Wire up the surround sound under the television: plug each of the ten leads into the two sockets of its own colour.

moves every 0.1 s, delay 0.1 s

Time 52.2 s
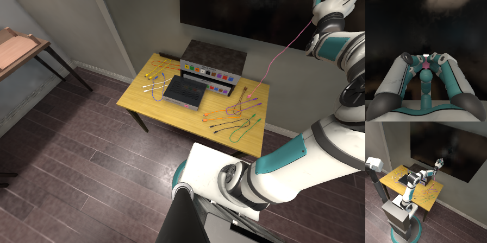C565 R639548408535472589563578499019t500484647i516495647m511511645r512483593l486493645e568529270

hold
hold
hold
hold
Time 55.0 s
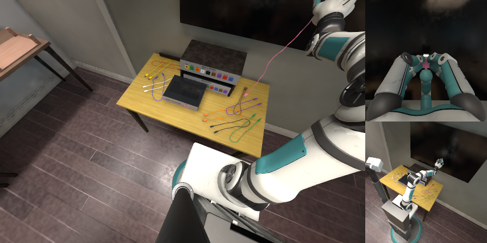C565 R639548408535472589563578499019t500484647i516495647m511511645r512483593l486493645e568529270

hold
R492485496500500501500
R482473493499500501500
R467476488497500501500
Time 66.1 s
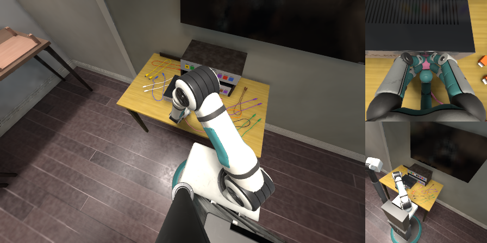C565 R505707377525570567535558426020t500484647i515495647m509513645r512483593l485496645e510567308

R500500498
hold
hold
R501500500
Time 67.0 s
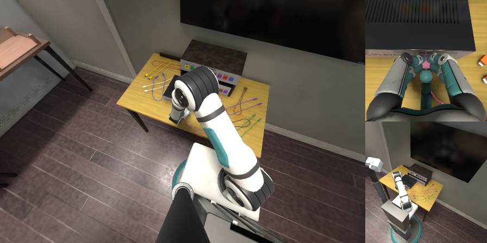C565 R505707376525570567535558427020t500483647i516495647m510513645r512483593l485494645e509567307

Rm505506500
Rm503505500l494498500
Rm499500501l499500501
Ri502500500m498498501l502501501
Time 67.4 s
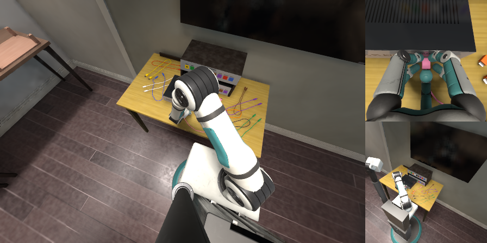C565 R505707376525570567535558427029t500478647i521493647m515519645r512483593l477492645e509567307

Ri503500500
hold
Ri501500501m499499500
Ri500499501
Ri499499501
Ri499499501
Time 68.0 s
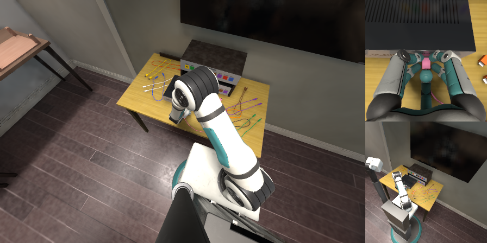C565 R505707376525570567535558427026t500478647i521493647m512516646r512483593l480493646e509567307

R500499498i498498501
R499502493500501500500i499498500
R497504489501502500500i500500499
R498503491
hold
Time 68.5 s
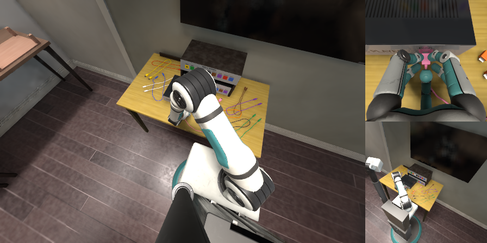C565 R504709373526569567534559426026t500478647i520492647m512516646r512483593l480493646e507568306

Ri501501500
hold
Rm495494500l508503500
Rm492490496l511504496
Rm492489495l512504495
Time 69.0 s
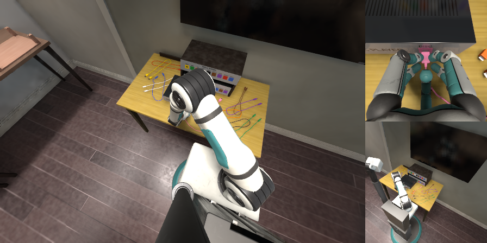C565 R504709373526569567534559426023t500478647i521493647m509512646r512483593l485495646e507568306

Rm491488492l514505493
Rm491488492l513504493
Rm491488491l513505493
R500498500500500500500
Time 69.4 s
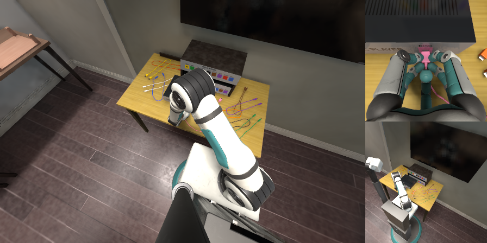C565 R504709373526569567534559426020t500478647i521493647m507508645r512483593l489495645e507568306

hold
Rm490490491l512506492
R501499501
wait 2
R501499502
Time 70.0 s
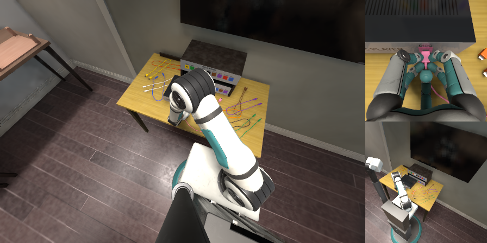C565 R504709373526569567534558426020t500478647i521493647m507508644r512483593l489495645e507568306

R502499504
R503498506
R503497508
R503497508
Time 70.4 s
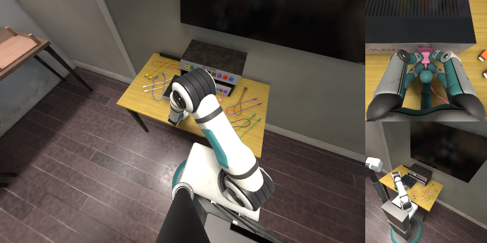C565 R505708374526570567534558426021t500478647i521493647m504511645r512483593l486498646e508568307

R504497508m494486491l515502491
Rl516501491
R503499506
hold
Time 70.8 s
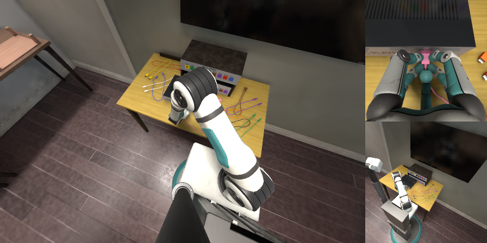C565 R505708375526570567534558426021t500478647i521493647m505511645r512483593l486498646e509568307

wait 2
R501500502
R500501500
R500500499
R500499499
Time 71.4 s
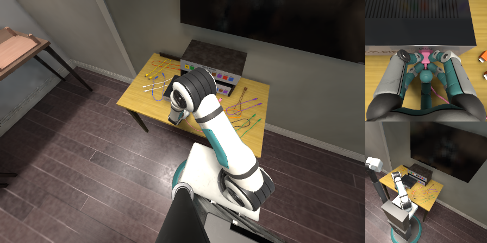C565 R504708374526570567534558426020t500478647i521493647m507508644r512483593l488495645e508568307

hold
R501499500
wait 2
Rm505507500l492498500
hold
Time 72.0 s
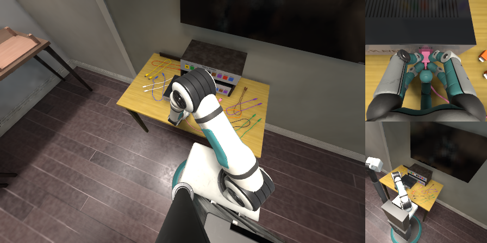C565 R504708374526569567534558426020t500478647i521493647m507508644r512483593l489495645e508568306

hold
Rm505507500l492498501
Rm502505502l497500501
Rm501503502l499500501
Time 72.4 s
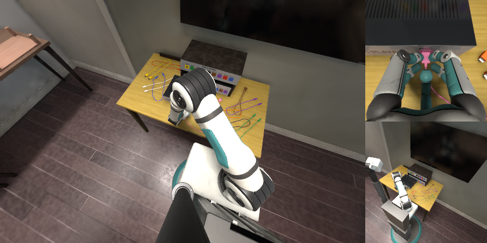C565 R504708374526569567534558426027t500478647i521493647m513516644r512483593l480493645e508568306

Rm499501502l501501501
Rm499499501l501501501
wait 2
R500490499
R500482499
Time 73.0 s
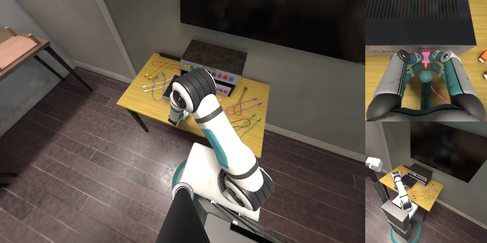C565 R504708374526569567534558426027t500477647i521493647m512517646r512483593l480494647e508567306

R501479499
R501480499
R501487499
hold
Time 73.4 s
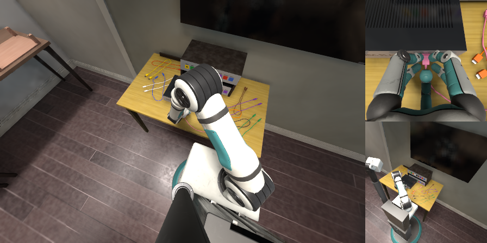C565 R504700374526569567534559426027t500477647i521493647m512516646r512483593l480494647e511561303

hold
hold
R500499499t500488500i508497500m505507500l508502500
Rt500483501i509497500l516505492
Rt500482501i511496502m507510502l516505491
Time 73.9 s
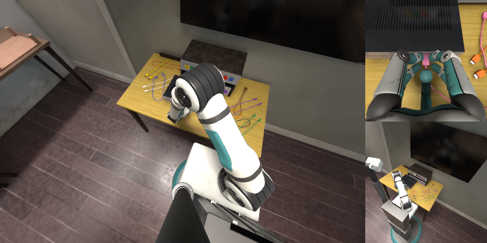C565 R504700374526569567534558426032t500472647i524492647m514519646r512483593l483494647e510561303

Rt500479500i513496502m508511502l516505490
Rt500479499i513496502m508512502l514505489
Rt500483499i512496501m508511501l514505488
Rt500491499i512496500m508511500l513504487
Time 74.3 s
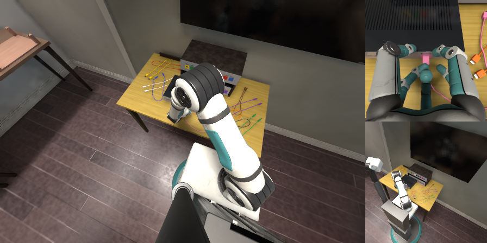C565 R504700374526569567534558426059t500446647i538488649m523531648r512483593l503501634e510561303

Ri512496500m508511500l512504487
Ri512496499m508511500l509503488
Ri512496499m508511499l506502490
Ri512496498m508511498l504501491
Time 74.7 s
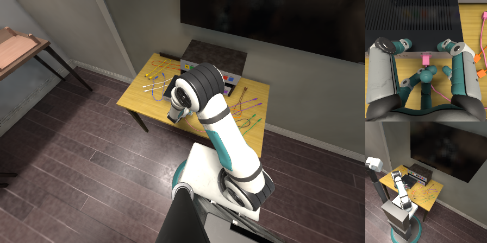C565 R504700374526569567534558426074t500441646i552483648m532544648r512483593l515505621e510561303

Rl504501491
Rt500512500l502501493
Rt500517503l503502491
Rt500511505l503502491
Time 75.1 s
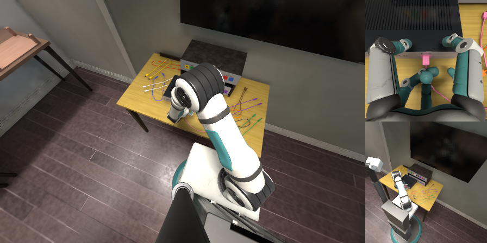C565 R504700374526569567534558426078t500446647i561480647m538553647r513483590l516504617e510561303

Rt500520500l504502491
Rt500528492l503502491
Rt500531490l503502491
Rt500526489l503502491
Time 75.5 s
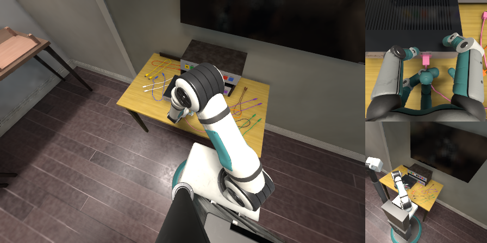C565 R504700374526569567534558426060t500474645i562480647m539553647r513482589l516505614e510561303

Rt500521490l503502491
Rt500520489l503502491
Rt500520485l503502490
Rt500520482
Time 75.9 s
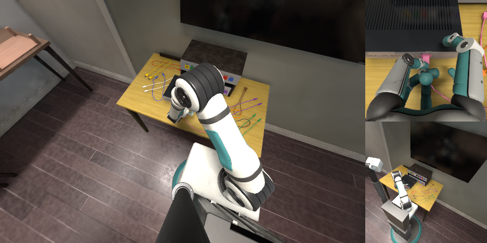C565 R504700374526569567534558426043t500501633i562480647m539553647r513482588l516505612e510561303

Rt500519481
Rt500519480
R500497498t500517480
R498485491
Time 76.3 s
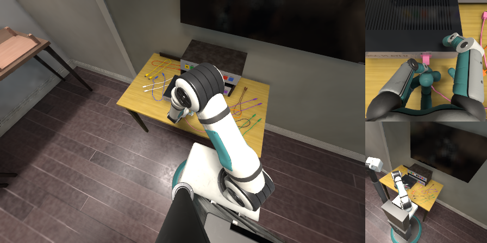C565 R504700374526569567534558426049t500510629i562480647m539553647r513482585l516509608e511561302

R495473485499498500500
R496466486495491502500
R500466490491485503500
R502468493491486502500
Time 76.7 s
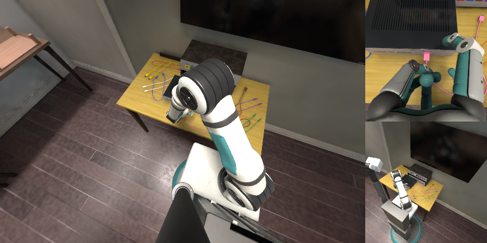C565 R502688369519573566540555427050t500511629i562480647m539553647r514482585l516510608e519548294

R500473495494490501500
R499484497l504496495
hold
R501499499
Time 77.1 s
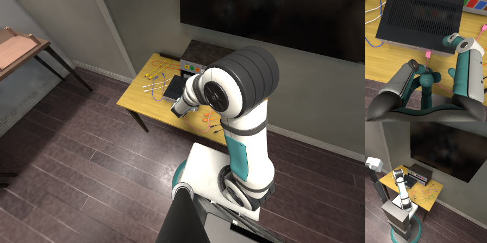C565 R502679368510578562548551428050t500511629i562480647m539553647r514482585l516510608e524541289

hold
hold
hold
B500504500
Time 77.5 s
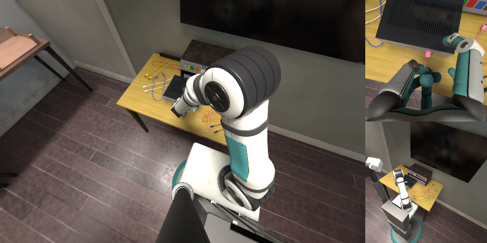C565 R502679368510578562548551428050t500511629i562480647m539553647r514482585l516510608e524541288

B500514500
B500527500
B499538500
B499543501
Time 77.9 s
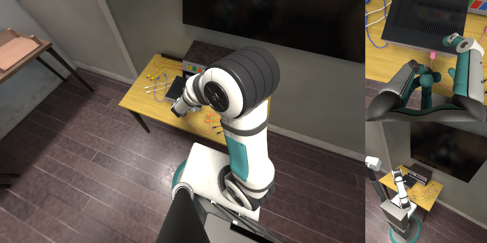C565 R501680368510578562548551428051t500511629i562480647m539553647r514482585l516510608e523542289

B500541501
B500533500
R504498499500500501500 B500521500
hold
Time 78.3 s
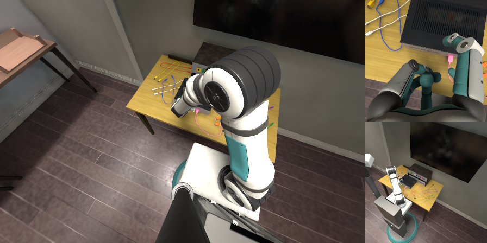C565 R503680367510578562548551428051t500511628i562480647m539553647r514482584l516510608e526541288

hold
hold
hold
hold
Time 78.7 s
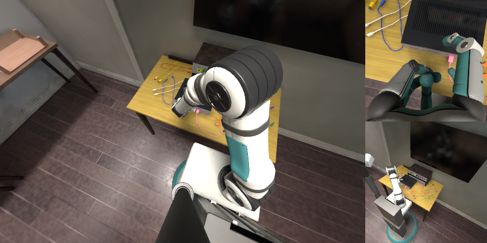C565 R502679368510578562547551428050t500511629i562480647m539553647r514482584l516510608e524541289

hold
hold
hold
R505485501500496502500
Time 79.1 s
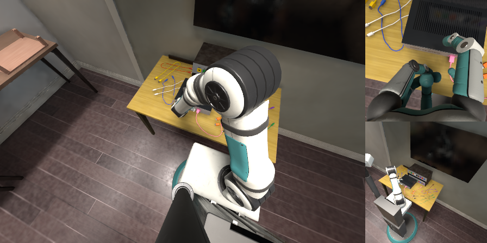C565 R502679368510578562547551428051t500511629i562480647m539553647r514482584l516510608e524541288

R510473503500491503500
R521481499497487502500
R531498494493485501500
R538508489490485499500
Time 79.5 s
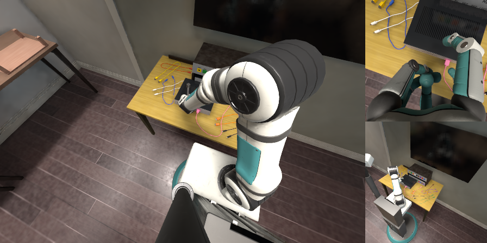C565 R510673368497581558558549435051t500511628i562480647m539553647r514482584l516510608e535535284

R542511486489487497500
R538509487490490497500
R530507490492491497500
R525506492493492498500
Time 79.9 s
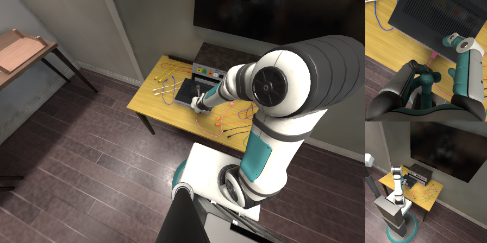C565 R525677362492589545571537440050t500511629i562480647m539553647r514482584l516510608e544534284

R526506493493491499500
R531507494491486500500
R537509495489481501500
R536510492488482499500
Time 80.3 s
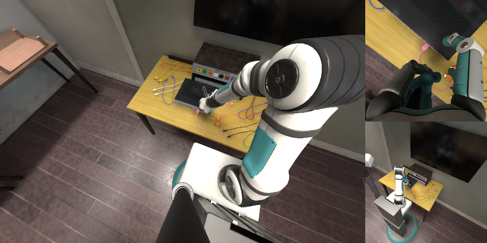C565 R538681360484594530582529451051t500511629i562480647m539553647r514482584l516510608e551535288

R533509489488486496500
R532510488488489492500
R536512488488491488500
R536516488489493487500
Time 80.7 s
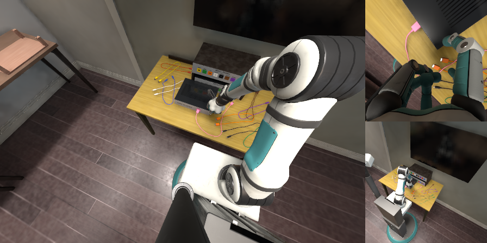C565 R553686355491599509592512463051t500511628i562480647m539553647r514482584l516510608e556538293

R526522492492494491500
R514523496495496495500
R505514497
hold
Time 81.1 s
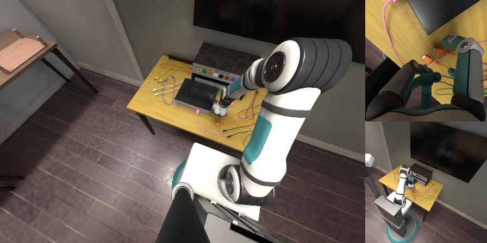C565 R560694352499600500595501468051t500511629i562480647m539553647r514482584l516510608e557544300

R500499498
hold
R500502500
R499510500500500499500
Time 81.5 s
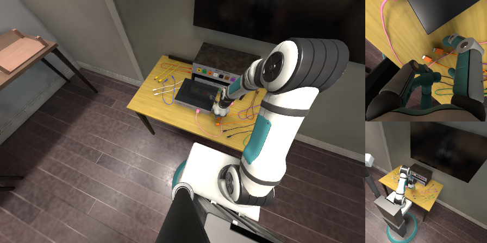C565 R560695352500600500595500468051t500511629i562480647m539553647r514482584l516510608e557544301

R497516501
R492513502
R489507501
R485502496
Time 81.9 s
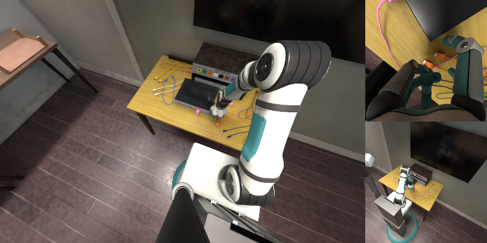C565 R557700353501600500595499468051t500511628i562480647m539553647r514482584l516510608e556548305

R483500492
R481499491i500497500
R480499491i498491500
R480499491i497487500
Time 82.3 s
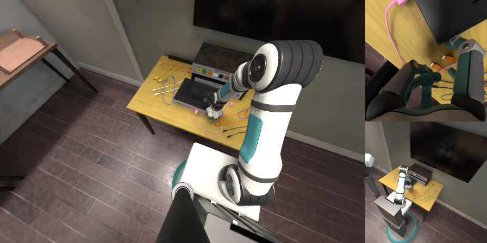C565 R549701350501600500595499468051t500511629i564485646m539553647r514482584l516510607e551547304

R480499491
R480499492i498487499
R480499493i499488499
R479499494i500490499
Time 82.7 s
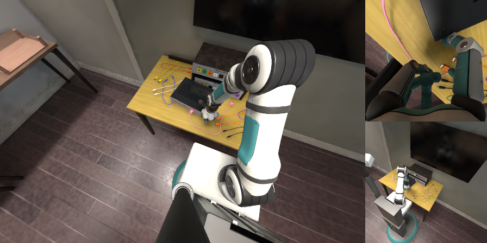C565 R541701347501600500595499467051t500512629i560477647m539553647r514482584l516510607e546546303

R479499495i502493499
R479499495i504498500
R482498495i506502500
R493495494i506504500
